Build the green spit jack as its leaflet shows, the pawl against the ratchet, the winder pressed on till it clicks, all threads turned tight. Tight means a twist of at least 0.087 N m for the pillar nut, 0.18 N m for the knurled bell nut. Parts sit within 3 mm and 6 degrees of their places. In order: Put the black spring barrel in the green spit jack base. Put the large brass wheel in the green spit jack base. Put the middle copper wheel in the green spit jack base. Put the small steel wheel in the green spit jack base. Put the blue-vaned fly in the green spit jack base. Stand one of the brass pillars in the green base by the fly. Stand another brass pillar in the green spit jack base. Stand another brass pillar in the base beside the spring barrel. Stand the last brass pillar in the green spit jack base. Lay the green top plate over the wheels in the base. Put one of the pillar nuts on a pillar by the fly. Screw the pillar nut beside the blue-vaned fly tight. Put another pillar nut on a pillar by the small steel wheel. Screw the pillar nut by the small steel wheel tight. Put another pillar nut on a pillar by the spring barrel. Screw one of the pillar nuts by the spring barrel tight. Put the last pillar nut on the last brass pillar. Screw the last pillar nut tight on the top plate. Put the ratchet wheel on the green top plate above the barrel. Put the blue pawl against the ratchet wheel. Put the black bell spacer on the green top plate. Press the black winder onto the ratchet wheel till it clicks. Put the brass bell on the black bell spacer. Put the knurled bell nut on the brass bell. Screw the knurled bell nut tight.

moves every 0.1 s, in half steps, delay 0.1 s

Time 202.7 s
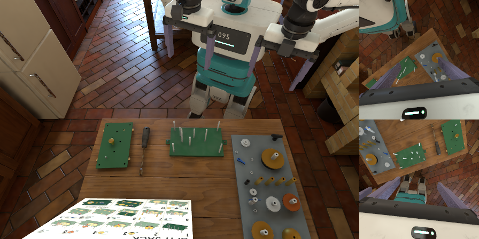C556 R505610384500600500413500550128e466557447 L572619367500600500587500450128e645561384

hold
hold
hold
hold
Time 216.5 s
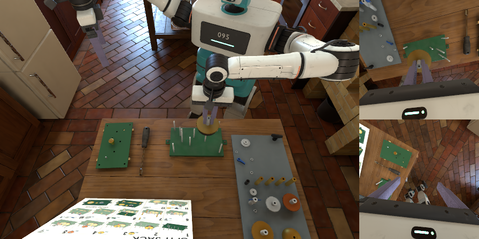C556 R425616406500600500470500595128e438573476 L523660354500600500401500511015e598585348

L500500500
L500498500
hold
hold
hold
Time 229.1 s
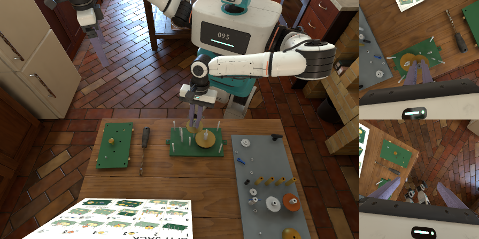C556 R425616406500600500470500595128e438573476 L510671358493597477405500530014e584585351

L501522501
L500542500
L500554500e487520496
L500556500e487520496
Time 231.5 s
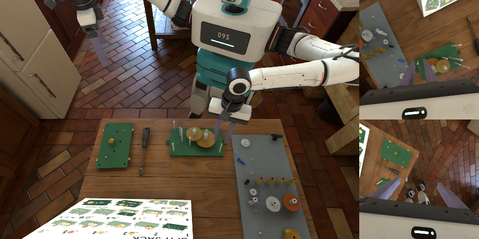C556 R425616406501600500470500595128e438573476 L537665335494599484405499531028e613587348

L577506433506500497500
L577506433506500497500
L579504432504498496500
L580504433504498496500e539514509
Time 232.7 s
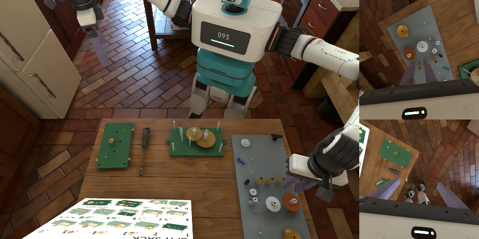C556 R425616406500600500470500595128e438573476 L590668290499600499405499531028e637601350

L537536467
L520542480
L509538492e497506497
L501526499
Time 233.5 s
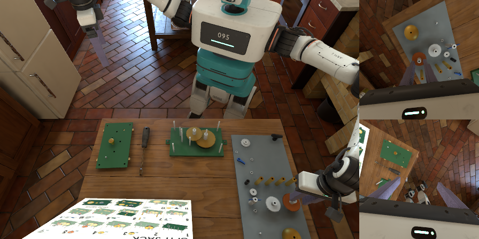C556 R425616406500600500470500595128e438573476 L595678285500600500405500531028e636604348

hold
hold
L500510500
L500522500
L501534501
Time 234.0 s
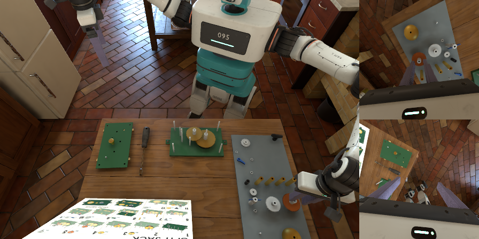C556 R425616406500600500470500595128e438573476 L595681285500600500405500531028e636605348

L501540501
L500536500
L500526500
L500514500
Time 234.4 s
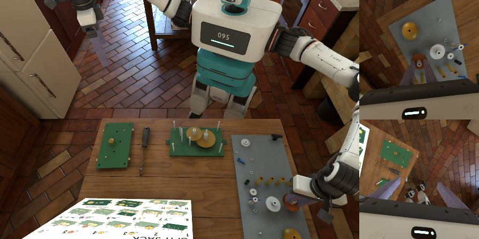C556 R425616406500600500470500595128e438573476 L595688286500600500405500531028e636608348

L500504500
hold
L500498500500500500471
hold
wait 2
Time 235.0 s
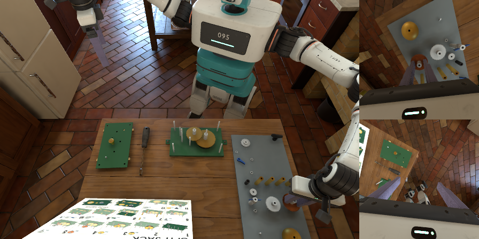C556 R425616406500600500470500595128e438573476 L595689286500600500405500531014e636608348

hold
hold
hold
L500492500
L500482500
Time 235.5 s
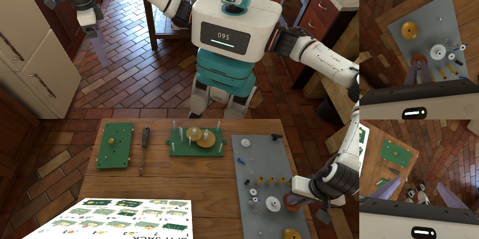C556 R425616406500600500470500595128e438573476 L596688286500600500405500531014e636608348

L497468500
L496456501
L489438508
L477426517
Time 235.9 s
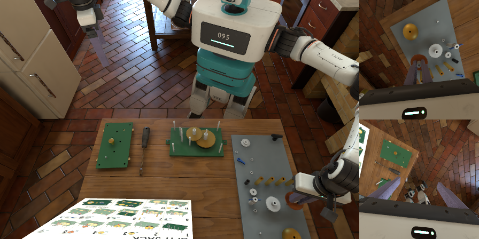C556 R425616406500600500470500596128e438573476 L594678286500600500405500531014e636605348

L457428531
L439440543
L426460553e483472500
L419478560e477474497
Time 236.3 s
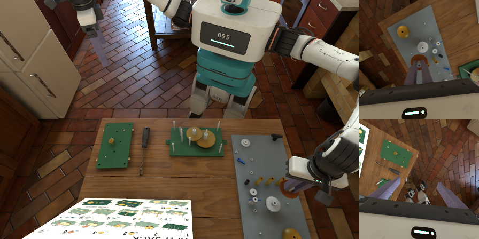C556 R425616406500600500470500595128e438573476 L582666295500600500405500531014e634598349

L416486560e473480495
L414488561e466482494
L414488561
L416488562
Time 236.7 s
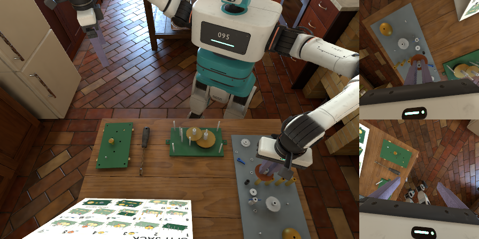C556 R425616406500600500470500596128e438573476 L563663309500600500405500531014e627594348

L416488562
L414488561
L414486561
L414488561e436478501
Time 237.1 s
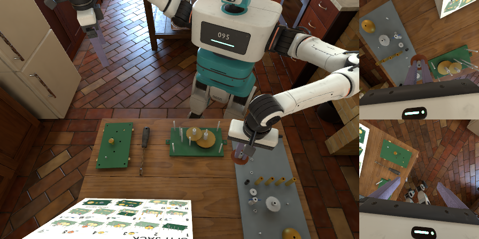C556 R425616406500600500470500595128e438573476 L544660322500600500405500531014e615591346

L416488560e432478505
L417486561
L416486562
L416488560
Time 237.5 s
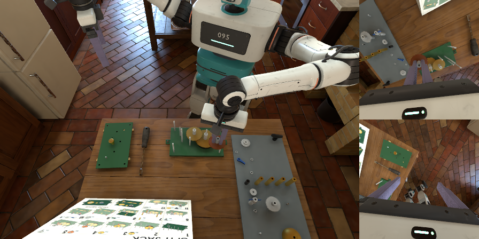C556 R425616406500600500470500595128e438573476 L525658336500600500405500531014e599586348

L423492555
L429496550
L441516540
L456538532
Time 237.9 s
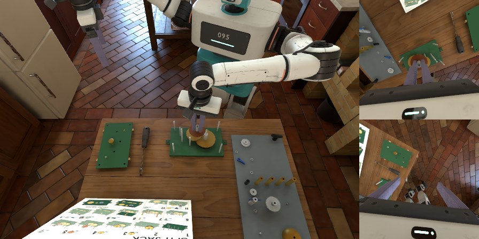C556 R425616406500600500470500595128e438573476 L509658347501600500405500531014e584586351

L476546518
L491542506
L499528501
L500512500
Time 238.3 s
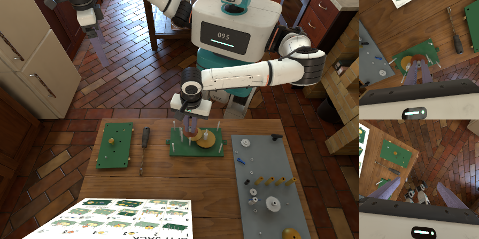C556 R425616406500600500470500595128e438573476 L506667349500600500405500531014e580590350

L501502499
hold
L500500500
hold
hold
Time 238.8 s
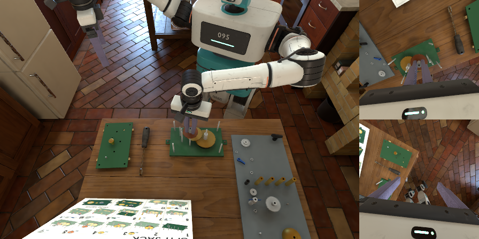C556 R425616406500600500470500595128e438573476 L506668349500600500405500531014e581590350

hold
L500500500
L501504501
L500508503
L500510500
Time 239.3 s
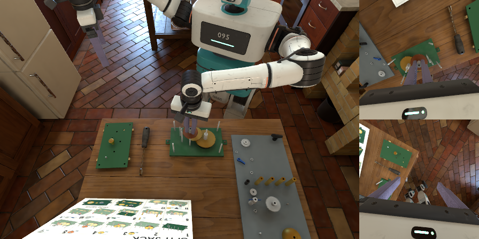C556 R425616406500600500470500595128e438573476 L506669349500600500405500531014e581591350

L500510500
L500508500
L500506500
hold
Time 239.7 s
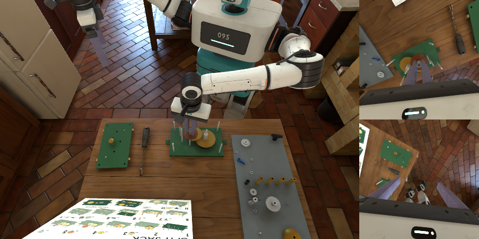C556 R425616406500600500470500595128e438573476 L506671349500600500405500531013e580592350

hold
hold
L500508500e497496503
L500522500
L500542500
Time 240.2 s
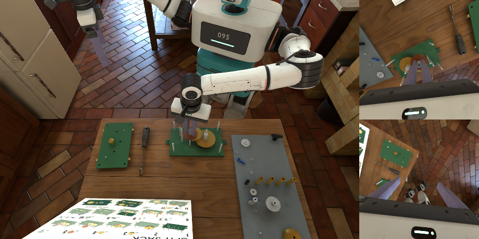C556 R425616406500600500470500596128e438573476 L506672349500600500405500531013e580592350

L500556500
L500556500
L500548500
L500532500
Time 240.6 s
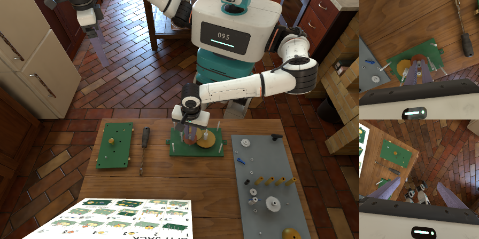C556 R425616406500600500470500595128e438573476 L506684349500600500405500531013e578598349

L500518500500500500510
L500506500500500500509
hold
L500500500
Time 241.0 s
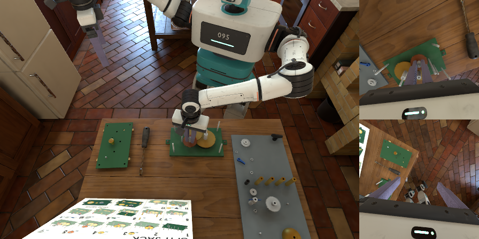C556 R425616406500600500470500595128e438573476 L506688349500600500405500531013e578599348

hold
hold
L500498500
L500488500
L500474500
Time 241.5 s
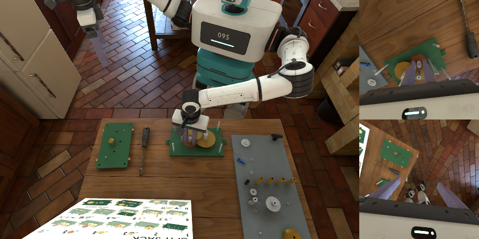C556 R425616406500600500470500595128e438573476 L506687349500600500405500531022e578598349

L501452499
L506432494
L520420480
L537422467500500500506
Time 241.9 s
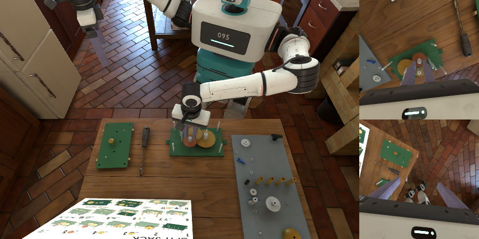C556 R425616406500600500470500595128e438573476 L507675348500600500405500531022e582592349

L556448451
L570478437
L576498429
L577508428e564506488
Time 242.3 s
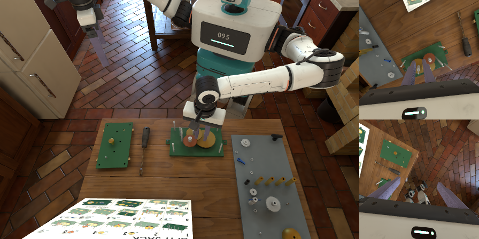C556 R425616406501600500470500595128e438573476 L520665336499600500405499531027e596590346

L579512429
L577510428
L577512428
L579512429
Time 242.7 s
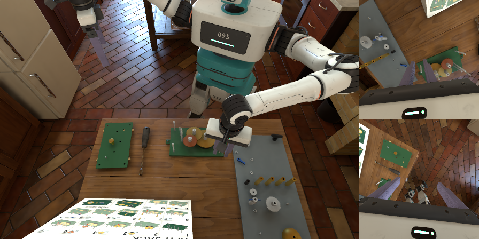C556 R425616406500600500470500595128e438573476 L537668320499600500405499531028e610593345

L579512429
L577510428
L577510428
L577510428e528512503
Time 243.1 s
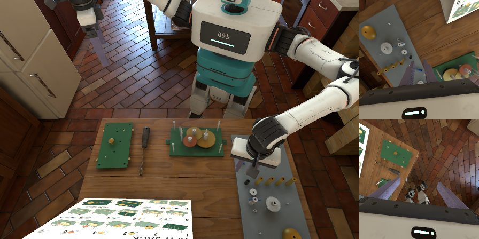C556 R425616406500600500470500595128e438573476 L555670305500600501405499531028e619598345

L576510429e518510502
L573510432e514512500
L565510440
L552510453
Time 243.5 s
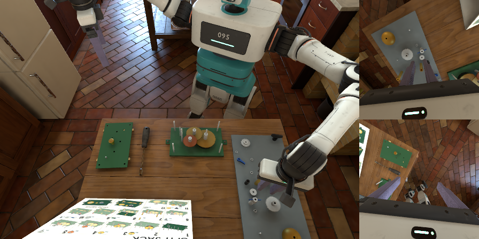C556 R425616406500600500470500595128e438573476 L572672289500600501405499531028e622601344

L530520471
L514528486
L506522494
L501512499
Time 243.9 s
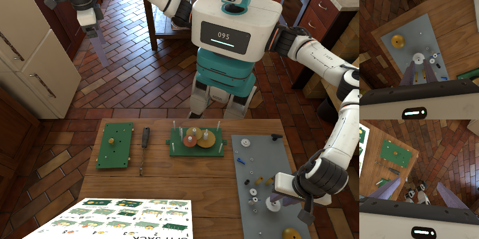C556 R425616406500600500470500595128e438573476 L578677284500600501405500531028e622604344

hold
L500502500
hold
hold
hold
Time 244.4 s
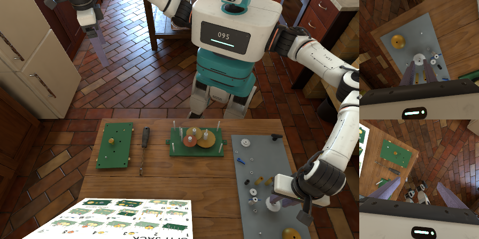C556 R425616406500600500470500595128e438573476 L578678284500600500405500531028e622604344

L500508500
L500518500
L500530500
L499534499
L500530500
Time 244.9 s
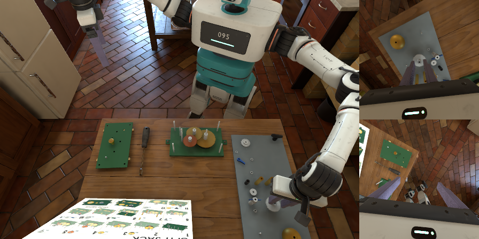C556 R425616406500600500470500595128e438573476 L578683284500600500405500531028e622606343

L500520500
L500510500
hold
hold
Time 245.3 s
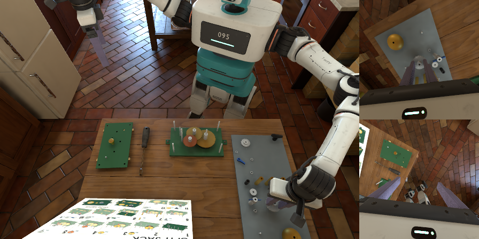C556 R425616406500600500470500595128e438573476 L578687284500600500405500531028e622607343

L500500500500500500471
hold
hold
hold
hold
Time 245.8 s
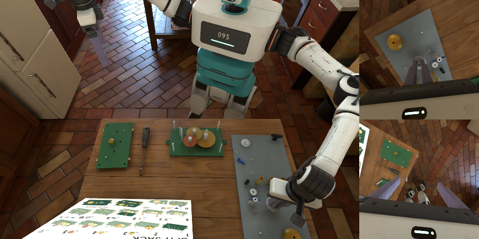C556 R425616406500600500470500595128e438573476 L578687284500600500405500531014e622607343

hold
L500496500
L500488500
L500476500
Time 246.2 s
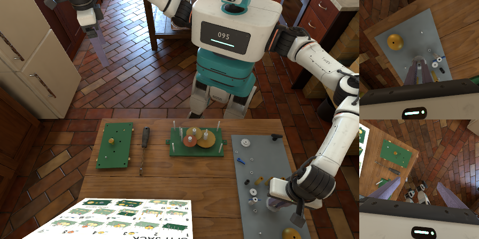C556 R425616406500600500470500595128e438573476 L578686284500600500405500531013e622607343

L500464500
L497448503
L493430504
L483420514
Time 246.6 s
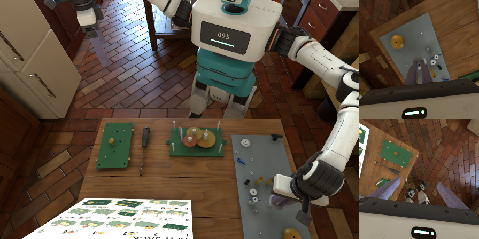C556 R425616406500600500470500595128e438573476 L577675284500600500405500531013e622603344

L468418528
L453432543e490460510
L437454556
L428474564
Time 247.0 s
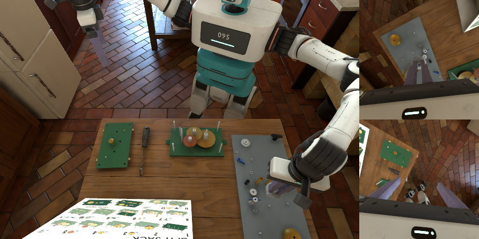C556 R425616406500600500470500596128e438573476 L567660293500600500405500531013e621595346

L423484567
L423488567
L424490568
L423490570
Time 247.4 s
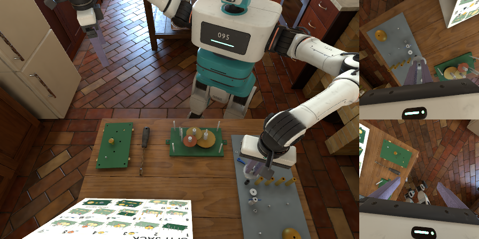C556 R425616406500600500470500595128e438573476 L550657308500600500405500531013e615591346

L421488568e455478505
L421488568
L423490567
L423490567
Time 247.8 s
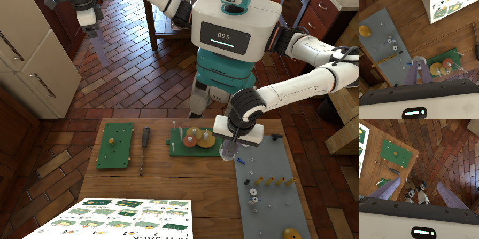C556 R425616406500600500470500595128e438573476 L533655323500600500405500531013e604587347

L423490567
L423488570
L424488568
L423490567
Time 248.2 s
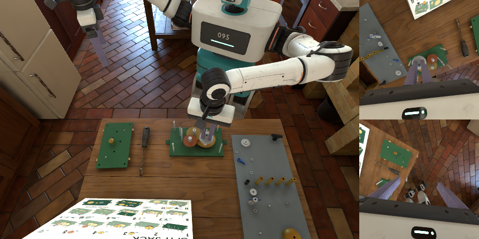C556 R425616406500600500470500595128e438573476 L516653338500600500405500531013e589585350

L424490565
L431490561e436488529
L443492550
L460504533
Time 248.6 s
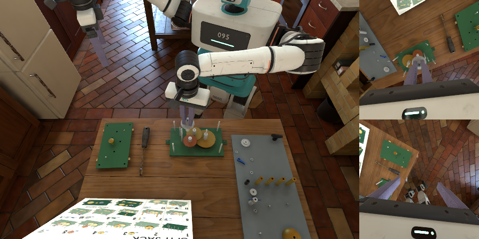C556 R425616406500600500470500595128e438573476 L500651351501600500405500531013e575583356

L479520518
L491524508
L497516503
L500506500
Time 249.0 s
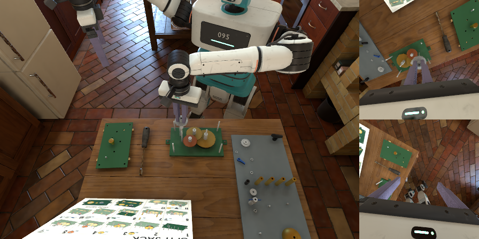C556 R425616406500600500470500595128e438573476 L497655354500600500405500531013e572585357

hold
L501500499
hold
L500500500
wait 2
L500502500
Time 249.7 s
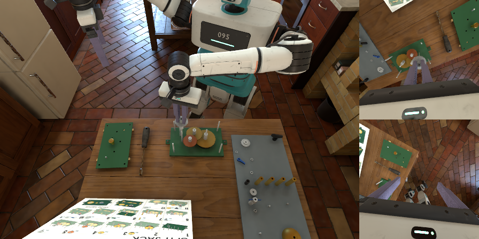C556 R425616406500600500470500595128e438573476 L497656354500600500405500531013e572585356

L500506500
L500508500
L500508500
L500510500
